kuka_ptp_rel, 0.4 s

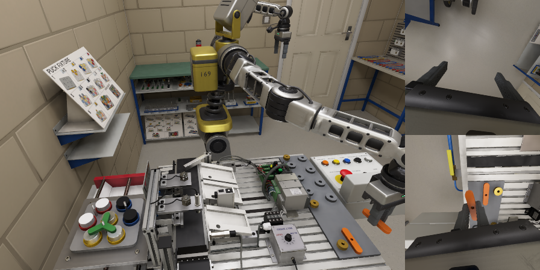R joints 62 84 -68 40 -87 84 34, 288 -732 978, 0 0 -100, -98 -19 0, 16. L joints -32 133 43 109 -55 81 -137, 396 244 1162, 0 0 -100, 0 100 0, 110. Torso joints 477. Base. Camera -174 -1072 1485, 7 85 -53, 99 -10 -4

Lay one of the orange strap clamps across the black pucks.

R: PTP_REL {A1 11.30, A2 0.28, A3 6.35, A4 0.78, A5 -12.67, A6 12.14, A7 -27.11}
R: GRIP(8.9)
